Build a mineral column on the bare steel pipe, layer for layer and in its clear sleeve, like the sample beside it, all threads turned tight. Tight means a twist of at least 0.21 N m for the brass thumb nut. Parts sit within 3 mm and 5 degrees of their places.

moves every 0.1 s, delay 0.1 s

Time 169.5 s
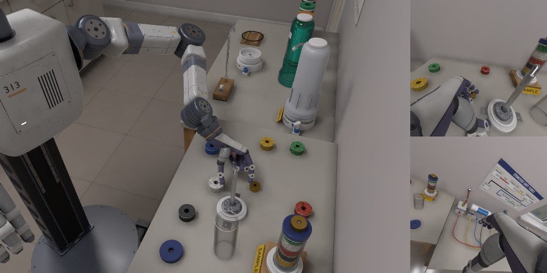C543 R434598317500600500581500442096t515488623i521606624m504606625r487607622l472604602e348590301 L528688410506575434401498488044t515494624i515413626m506456573r490460563l479461557e490640519

L528495545508483503500m500500501r500500502
L529495545508483503500r500500502l500500502
L529496545508483503500e497484510
L529495545509484503500
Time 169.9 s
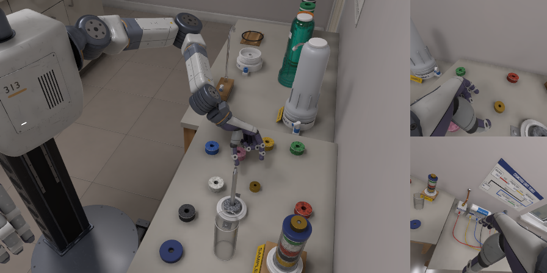C543 R434598317500600500581500442096t515488623i521606624m504606625r487607622l472604602e348590301 L539686428517582445406496466044t515494624i515413626m506456574r490460565l478461559e488633525

L529496545509484503500
L528496544508483503500
L525499539508483503500
L521503532507485502500
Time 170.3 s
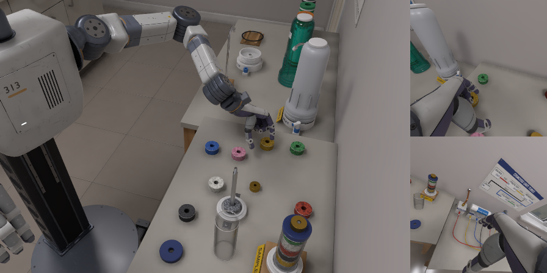C543 R434598317500600500581500442096t515488623i521606624m504606625r487607622l472604602e348590301 L551685446524588459416497445044t515494624i515413626m506456574r490460566l478461559e486629528

L515508522506488502500
L509511512504492501500
L503509504503496501500
L501505502501498500500
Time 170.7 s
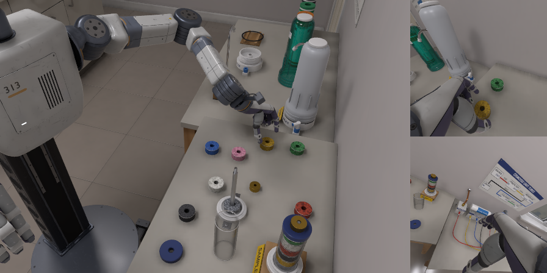C543 R434598317500600500581500442096t515488623i521606624m504606625r487607622l472604602e348590301 L556688454527591469425500434044t515494624i515413626m506456574r490460566l478461559e488630526

L500502500
L500501500
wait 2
L500502499t500496500i500503500
L500505499
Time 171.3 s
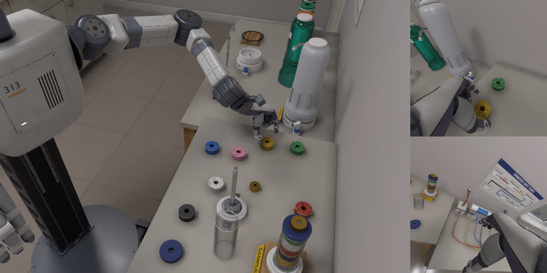C543 R434598317500600500581500442096t515488623i521606624m504606625r487607622l472604602e348590301 L556689455528591470426500433044t515494624i515413626m506456574r490460566l478461559e488631526

L500507499t500496500i500503500
L500508500t500496500i500504500
L500512500t500496500
L500516501i500504500
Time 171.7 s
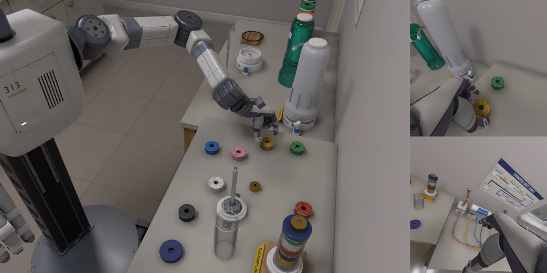C543 R434598317500600500581500442096t515488623i521606624m504606625r487607622l472604602e348590301 L556691454528591469426500433038t515489624i515417626m506456574r490460566l478461559e488632525

L500515500t500497500i500505500
L500510500t500497500i500505500
Lt500496500i500506500
Lt500496500i500507500
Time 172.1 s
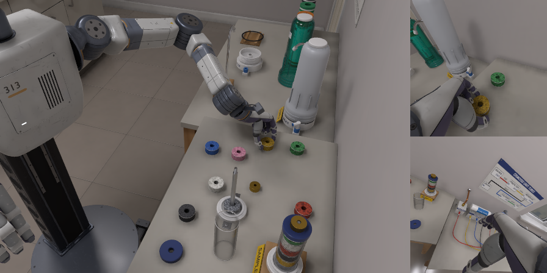C543 R434598317500600500581500442096t515488623i521606624m504606625r487607622l472604602e348590301 L556696454528591469426500433031t515485624i515423626m506456574r490460566l478461559e488634524

Lt500496500i500507500
Lt500499500i500503499
Lt501494499i501507498m500500499l501500499
Lt501488498i502512497m500500497r500500497l501499497
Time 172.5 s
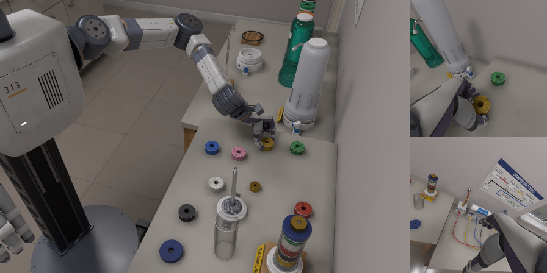C543 R434598317500600500581500442096t515488623i521606624m504606625r487607622l472604602e348590301 L556697454528591469426500433027t515484625i515427626m506456574r490460566l478461559e488634524

Lt501484497i502515497
Lm500500497r500500497l501500497
Lm500500497r500500497l500500498
L500497500m500500497l500500498
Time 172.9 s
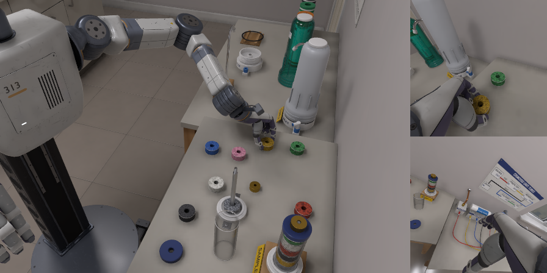C543 R434598317500600500581500442096t515488623i521606624m504606625r487607622l472604602e348590301 L556697454528591469426500433025t515482624i515428625m506456571r490460563l479460557e488634524

L499491500501501500500m500500497r500500497l500500498
L498480496501502500500
L495469490500504500500m500500497r500499497l500499498e502487502
L490462480499507500500e503488500
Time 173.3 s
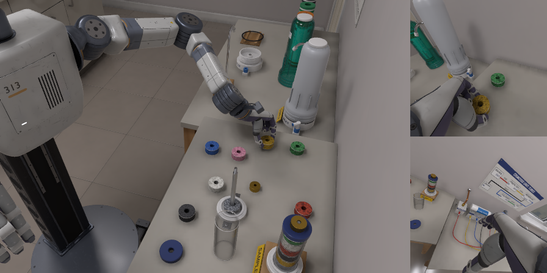C543 R434598317500600500581500442096t515488623i521606624m504606625r487607622l472604602e348590301 L556694454527591470425500434025t515482624i515428625m506456567r491460560l479461554e488633525

L485462471500508500500i502515497m500500497l500499498
L481465462500509500500m500499497r499499498
L480466458500510500500
L480467459500510500500
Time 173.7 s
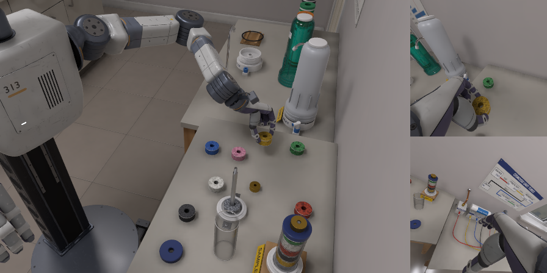C543 R434598317500600500581500442096t515488623i521606624m504606625r487607622l472604602e348590301 L550679443524591467419500441025t515482624i515428625m506456564r490459557l479459552e490630523

L480466459500510500500r500498499l500499499
L480466459500509500500e516500474
L480467459500509500500
L480467459500509501500
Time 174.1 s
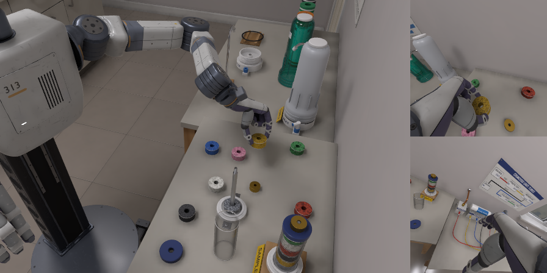C543 R434598317500600500581500442096t515488623i521606624m504606625r487607622l472604602e348590301 L542666427520591464412500453025t515482624i516428625m506455563r490457556l478458551e496631514

L479467459500510501500
L479468458500510500500
L478473457500510500500
L478481455500510500500e512496461
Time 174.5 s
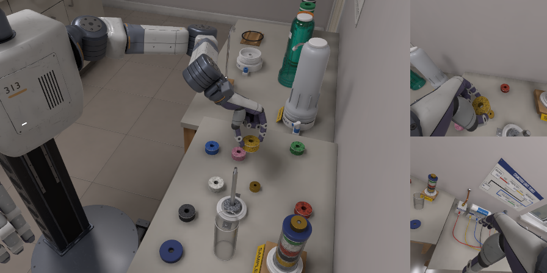C543 R434598317500600500581500442096t515488623i521606624m504606625r487607622l472604602e348590301 L534653411514591462407500464025t515482624i516428625m506455563r490457556l478458551e502631501

L479493457500509500500t502485498i501515497
L483501465500507500500
L488504476499505500500
L494502487
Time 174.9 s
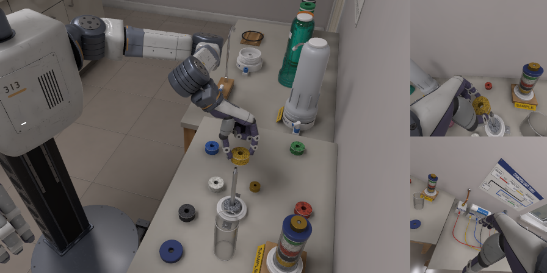C543 R434598317500600500581500442096t515488623i521606624m504606625r487607622l472604602e348590301 L525649394510592461403500476026t515482624i515428625m506455563r490457556l478458551e505631486

L497502494
L499501498500501500500
hold
hold
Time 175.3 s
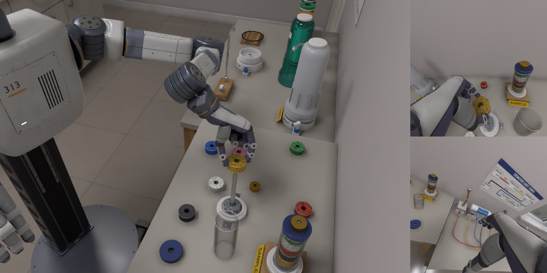C543 R434598317500600500581500442096t515488623i521606624m504606625r487607622l472604602e348590301 L523650391509591460402500478026t515482624i515428625m506455563r490457556l478458551e506632483

L499505501
L499511500
L499521500
L500529500
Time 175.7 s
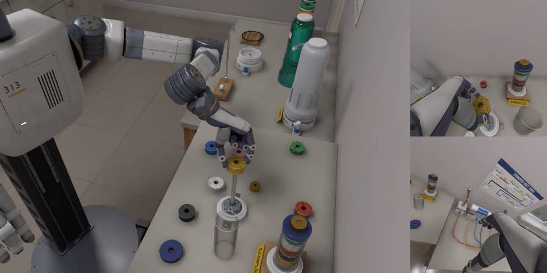C543 R434598317500600500581500442096t515488623i521606624m504606625r487607622l472604602e348590301 L523651391509591460402500479026t515482624i515428625m506455563r490457556l478458551e505633483

L500540501e495514507
L500546500e494517507
L500549500e494517507
L500550500
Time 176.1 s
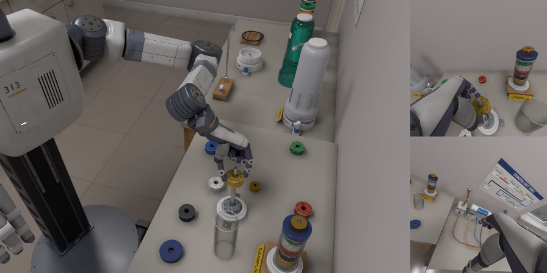C543 R434598317500600500581500442096t515488623i521606624m504606625r487607622l472604602e348590301 L523666391509591460402500479026t516482625i515428625m506455563r490457556l478458551e503638486

L500546501
L500540500
L500528500
L500518500
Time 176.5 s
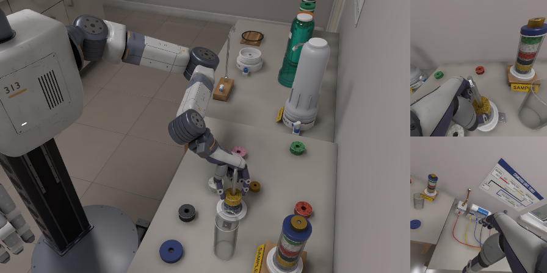C543 R434598317500600500581500442096t515488623i521606624m504606625r487607622l472604602e348590301 L523682391509591460402500479026t516482625i515428626m506455563r490457556l478458551e501646488

L500508501
Lt500485497
L500504500
hold
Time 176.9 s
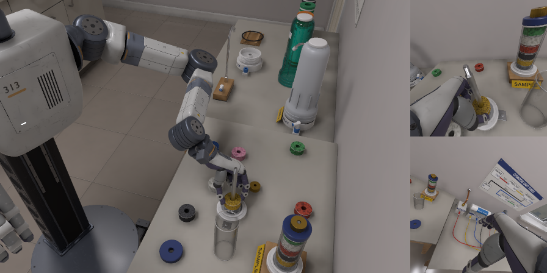C543 R434598317500600500581500442096t515488623i521606624m504606625r487607622l472604602e348590301 L523688391509591460402501479026t516482625i515428625m506455563r490457556l478458551e500647488

hold
L500504501t499492499i501507499
Lt500500501i500500501
L499504502t500502500i500498500
L499503503t500504500i500496500
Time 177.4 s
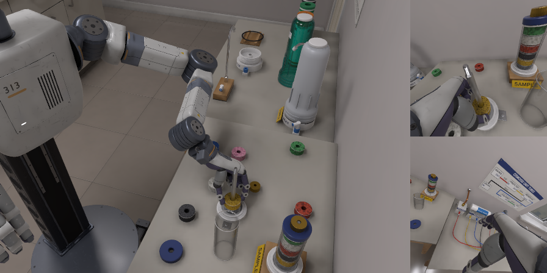C543 R434598317500600500581500442096t515488623i521606624m504606625r487607622l472604602e348590301 L523688391509591460402500479028t516484625i515427626m506455563r490457556l478458551e500648488

L498500507t500510499i500488499m500501503r500501502l500501501
L497497512500501500500t499512499i500485499m500501507r500504504l501502505
L492493524500503500500t499506500i500490500m500502507r500501505l500501504e498488527
L486489531500505500500i500497500m500500506r500501503l501502504
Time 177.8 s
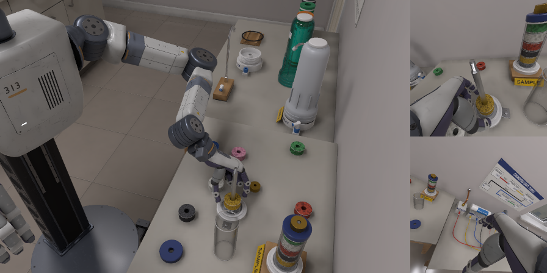C543 R434598317500600500581500442096t515488623i521606624m504606625r487607622l472604602e348590301 L522688394509591460402500480044t516494624i515414625m506456567r490459559l478460553e499647491

L474482518500507500500m500500505r500499504l500501504
L463480495500509500500l501501504
L456486476500510500500r500499503
L453499470501510501500m500500501r500500502e504512468
